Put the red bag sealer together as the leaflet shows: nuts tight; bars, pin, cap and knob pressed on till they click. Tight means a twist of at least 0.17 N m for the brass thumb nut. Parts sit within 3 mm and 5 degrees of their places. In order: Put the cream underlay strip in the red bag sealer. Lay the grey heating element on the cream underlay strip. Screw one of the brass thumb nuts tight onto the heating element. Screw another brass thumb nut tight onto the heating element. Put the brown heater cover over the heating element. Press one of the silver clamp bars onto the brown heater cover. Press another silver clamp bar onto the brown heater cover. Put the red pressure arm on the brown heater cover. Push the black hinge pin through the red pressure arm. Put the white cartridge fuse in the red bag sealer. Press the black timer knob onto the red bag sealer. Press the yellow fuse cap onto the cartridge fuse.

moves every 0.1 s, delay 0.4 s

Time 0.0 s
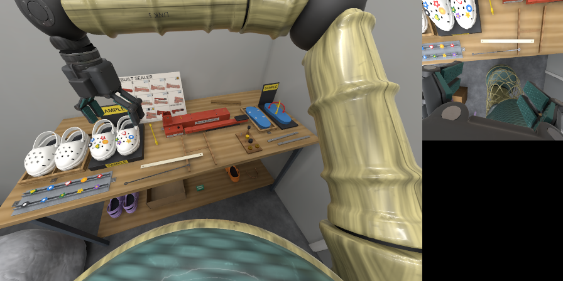C545 R433562332501600500600499490112e553506338

hold
B505500506
B518500520
R499501502 B532501536
B542502548
R498502502 B545502551
B540502544
B529501531
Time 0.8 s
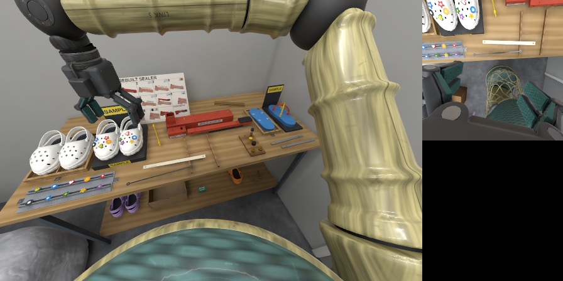C545 R433562332501600500600499490112e553506339

B513500513
R502498498
hold
hold
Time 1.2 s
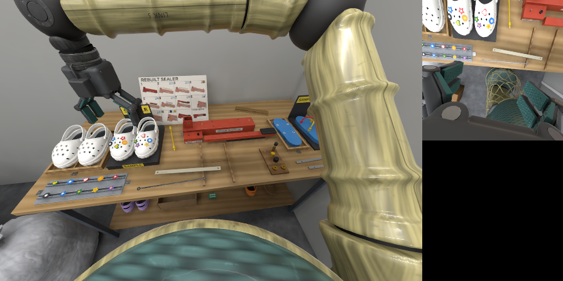C546 R433562332501600500600499490112e553505337

hold
hold
hold
hold
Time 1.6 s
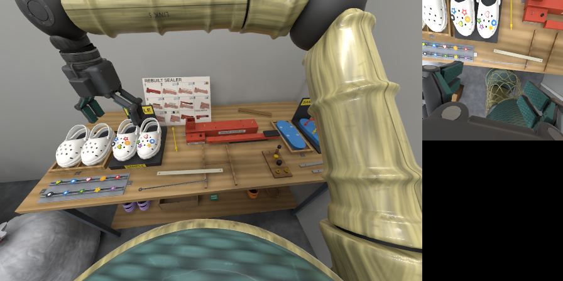C545 R433562332501600500600499490112e553506338

hold
hold
hold
R499501500501500500500
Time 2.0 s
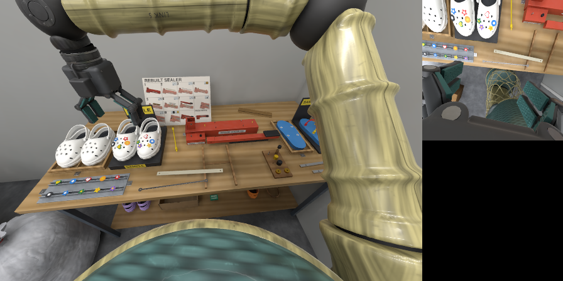C545 R433562332501600500600499490112e553506338

R497503502503501501500
R495504502504501502500
R494505502505501502500
R492506503506502502500e496500500
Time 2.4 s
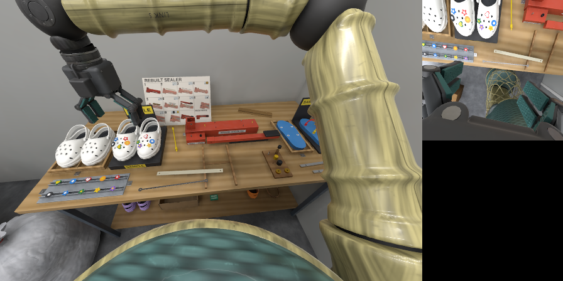C545 R433562332501600500600499490112e553506338

R491507504507502503500e496501500
R489508504508502504500e497499499
R488508504509502505500e496497498
R486508503510501506500e495496498
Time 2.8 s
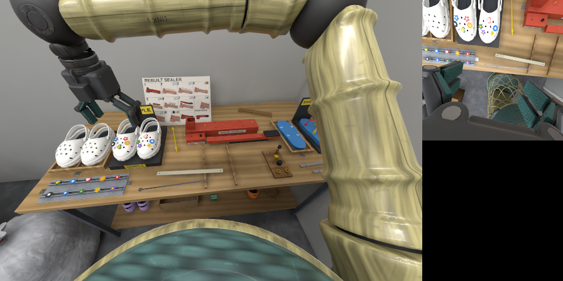C545 R430564334498600508599503488112e552505338

R484508503511501507500e495497498
R483508503511501508500
R481508502511499509500
R480507500512498510500
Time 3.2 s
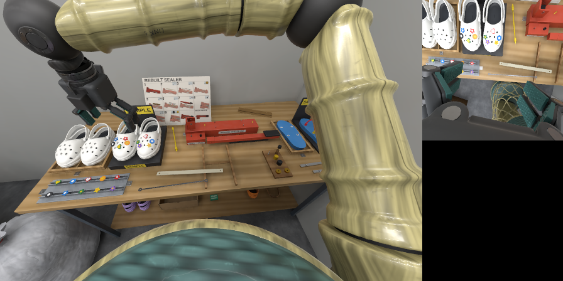C545 R425568336492597521598511486112e550504337

R478507498512498511500
R477506495511497511500
R476505491511495512500
R475505487510493513500
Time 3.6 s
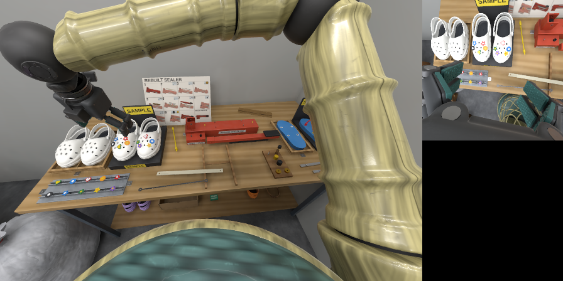C545 R418571337481592536597524489112e547503336

R475504483509491514500e492498498
R475503480508489514500e493496496
R475500479507487514500e495496496
R475494480505485515500e500497497
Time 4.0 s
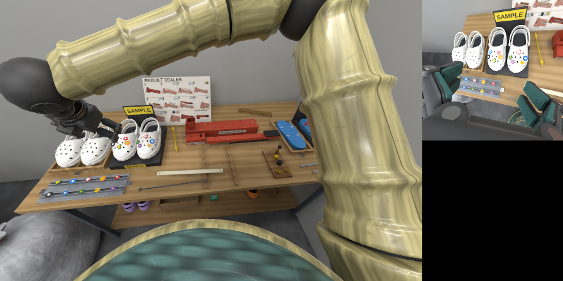C545 R406574334462578550590543502112e542500334

R476487484504483516500e507497499
R479481488503481516500e513498500
R483478491503480514500e517498501
R489479490503478512500e519499502
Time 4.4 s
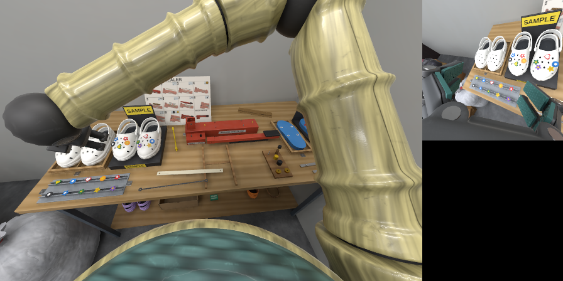C545 R395574325437562548577560524112e539498332

R494482488504478510500e520500502
R500486485504477507500e519501502
R506491483504477504500e520501502
R511495483505477502500e520500501
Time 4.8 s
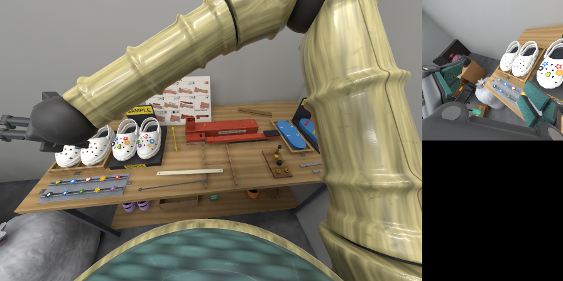C545 R387566320415544528552571546112e545497332

R517501484505477500500e519500500
R522507485505477497500
R527513487506478494500
R531517491507479492500e517499498
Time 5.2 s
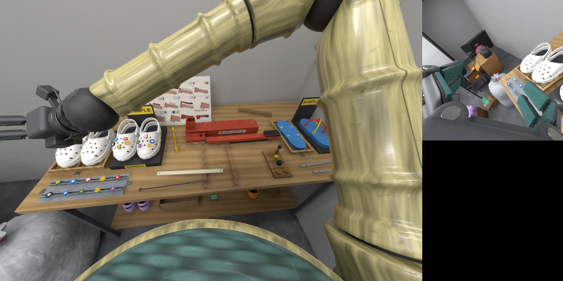C545 R388562314407537504531571563112e551497332

R535521494508480490500e517500499
R539525499508482487500e516499498
R542526503508483485500e516498497
R545527508509485484500e515499497
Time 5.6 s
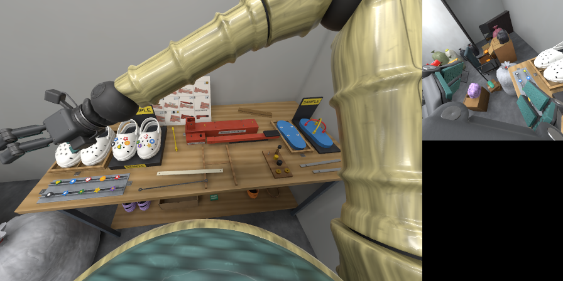C545 R400567306414545474510563577112e561496331

R547527512509486483500e514498497
R548526516509488483500e513498497
R548525520510490482500e512498497
R548523523510491482500e511499497
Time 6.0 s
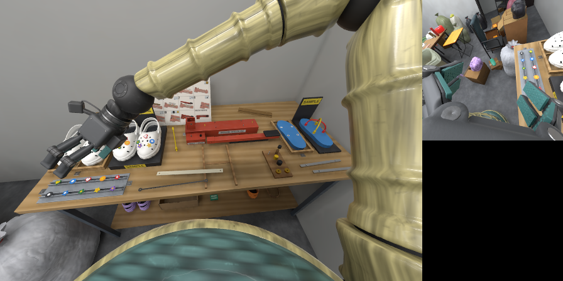C545 R416577306431562462501553585112e566496331

R547521525510493482500e510499496
R547518526510494482500e510498496
R545514527510495483500e509498496
R543511528510496483500e508498497
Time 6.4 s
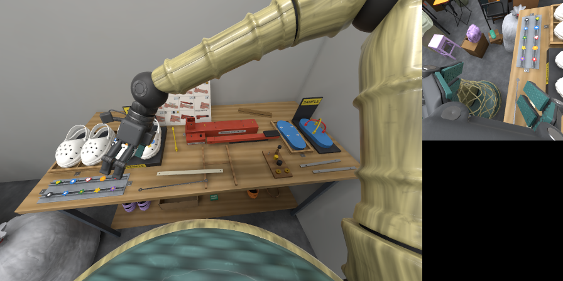C545 R439590314459583463498540592112e575497330

R541509527509497484500e507499497
R538507526509498485500e506498497
R534505525509499486500e504498497
R527503524509500488500e501497497
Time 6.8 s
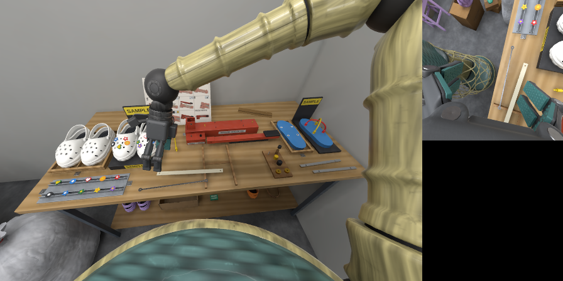C545 R460596325484595473499527596112e580497328

R518503522509500491500e498496498
R508503519509500494500e494495498
R498503514508500498500e490494498
R491502509506500500500
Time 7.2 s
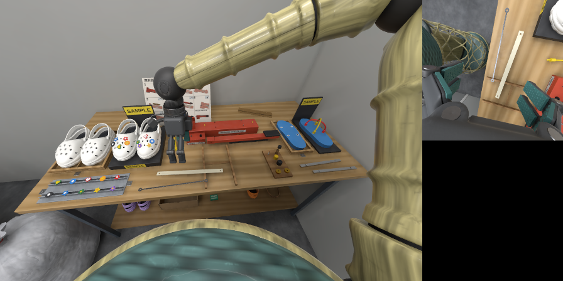C545 R473599335502599484501516599112e583496328

R489502505505500501500
R491502503503500502500
R495501502
R498500501501500501500
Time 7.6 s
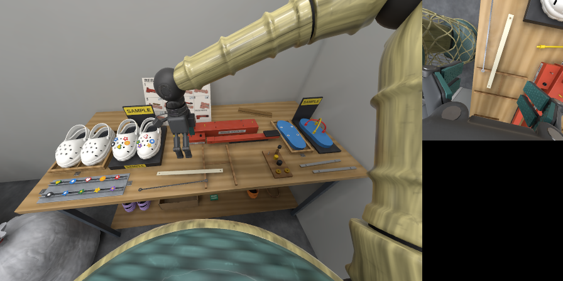C545 R476600342508600495502504600112e581495327

hold
hold
hold
R500500500500500500495
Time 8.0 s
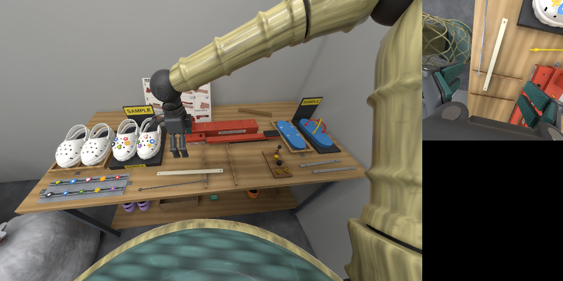C545 R473601344507600499502500600112e577494326

R500504500
R500508500500500500483
R500516501
R500523501500500500474
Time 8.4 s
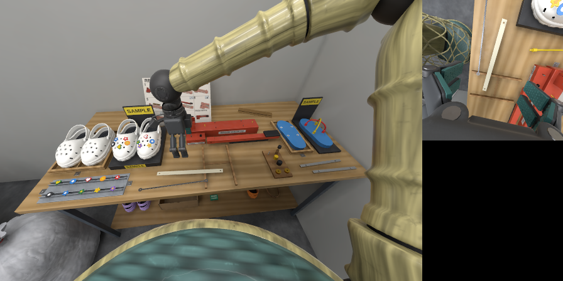C545 R473601344506600500502500600111e578494326

R500531501e491513511
R500537501500500500467e490517514
R499541502e487517515
R500540502500500500477e486516514
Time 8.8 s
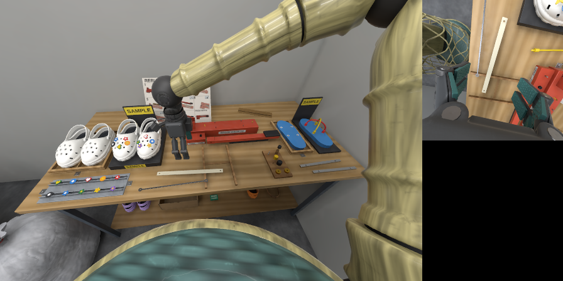C545 R473608344506600500502500600083e575495328

R500537501e488516513
R500531500500500500494e488514510
R500523501e491510507
R499516500e494508506
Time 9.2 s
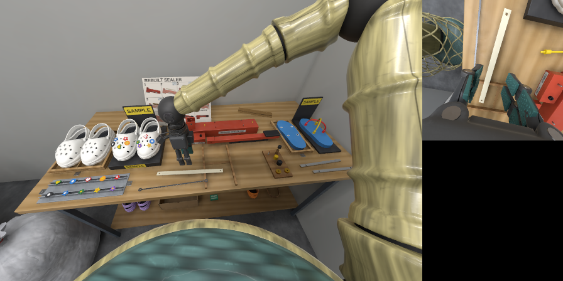C545 R473625345507600499502501600039e570503335

R500510500e497505504
R500506500e498502501
R500502500e499501500
hold
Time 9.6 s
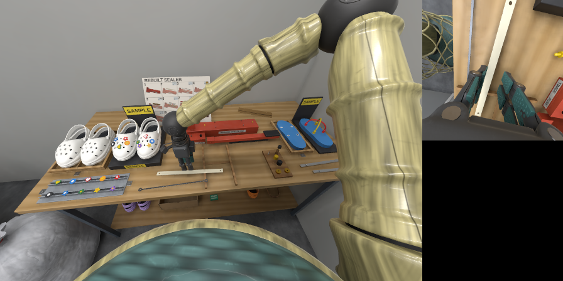C545 R473636345507600499502501600033e567508339

hold
hold
hold
R500502499500499500500
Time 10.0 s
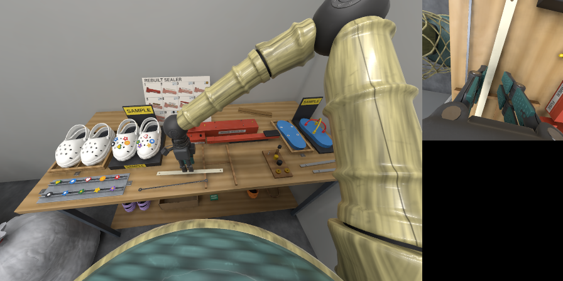C545 R473638345507600499502501600033e566509339

R500506497
R500510496500499500500
R499513496
R500514497e495508505
R500514499e496508505
R500510500e496506503
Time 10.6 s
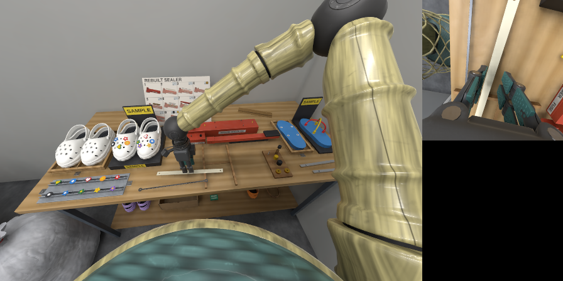C545 R473640344507600499501501600033e565509340

R500505500e498503502
R500502499
hold
hold
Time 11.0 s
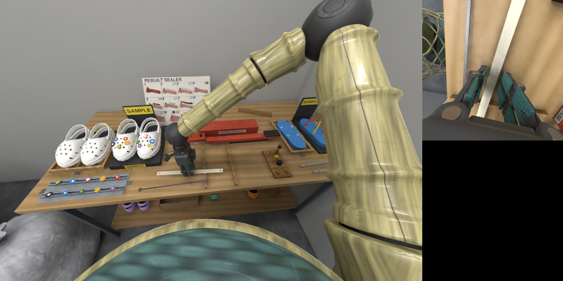C545 R473646343507600499501501600033e563512342

R500500500500499500482
hold
hold
hold
